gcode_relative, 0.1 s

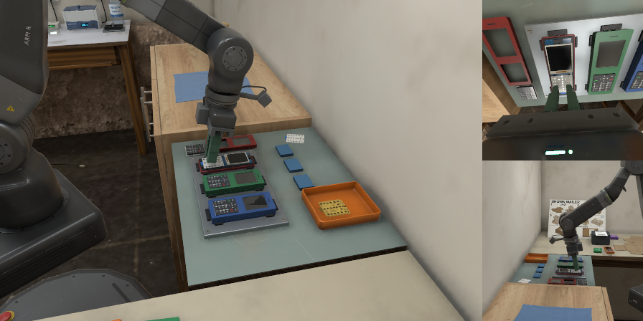R 384 -252 41, -18 12 -98, -54 -84 0, 14. Camera -47 -774 469, 59 59 -55, 70 -71 -1

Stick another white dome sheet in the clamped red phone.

G91 G1 X0.3 Y-0.1 Z0.9 A-2.0 B-2.4 C0.0 S14.4
